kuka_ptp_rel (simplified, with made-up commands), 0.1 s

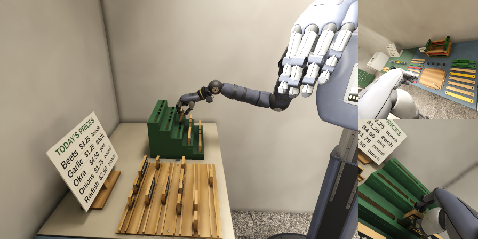R joints -41 18 72 109 40 -47 -2, 151 -724 179, 13 -36 -93, 61 -70 36, 7, tips 15 37 124, 24 58 126, 7 59 125, -10 42 56, -22 41 51. L joints 118 7 -81 87 81 -97 79, 504 -69 536, 0 0 -100, -100 0 0, 96, tips 15 12 123, 21 -106 124, 4 -106 125, -13 -107 122, -28 -104 102. Torso joints 803. Base. Camera 900 52 633, -62 -67 -41, -72 69 -3

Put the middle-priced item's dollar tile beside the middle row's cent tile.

R: PTP_REL {A1 0.21, A2 -0.30, A3 -0.41, A4 -0.80, A5 0.20, A6 1.14, A7 -0.41}
R: GRIP(0.0)
L: PTP_REL {A1 0.03, A2 -0.01, A3 0.02, A4 0.06, A5 0.02, A6 -0.03, A7 0.06}
